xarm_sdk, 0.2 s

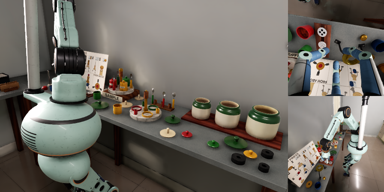R 278 472 911, 11 -3 -99, 37 93 1, 42, tips 0 -29 146, 25 15 146, -25 15 147. Base. Camera -556 -777 1322, 76 54 -36, 58 -81 2
arm.set_servo_cartesian([278.3, 472.0, 911.1, 179.4, 6.5, 158.2])
arm.set_gripper_position(249)
arm.move_thumb(0.0, -28.8, 146.4)
arm.move_index(24.6, 14.5, 146.4)
arm.move_middle(-25.1, 14.7, 146.7)
base.move(0.0, 0.0, 0.0)

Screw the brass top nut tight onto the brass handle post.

arm.set_servo_cartesian([263.9, 530.9, 900.2, 178.9, 6.6, 178.3])
arm.set_gripper_position(253)
arm.move_thumb(0.0, -28.8, 146.5)
arm.move_index(24.7, 14.7, 146.4)
arm.move_middle(-25.1, 14.7, 146.6)
